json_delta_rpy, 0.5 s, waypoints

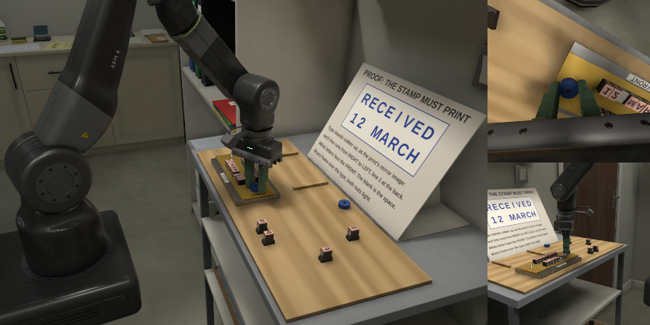R 485 46 47, 0 1 -100, -45 89 1, 25. Base. Camera 109 -727 554, 36 81 -46, 91 -41 0

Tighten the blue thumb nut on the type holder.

{"arm": {"position": {"x": -1.1, "y": -0.6, "z": 0.8}, "rotation": {"roll": -0.3, "pitch": -0.1, "yaw": 55.2}, "grip": 0.37}, "base": {"forward": 0.1, "left": 0.0, "turn_left": 0.0}}
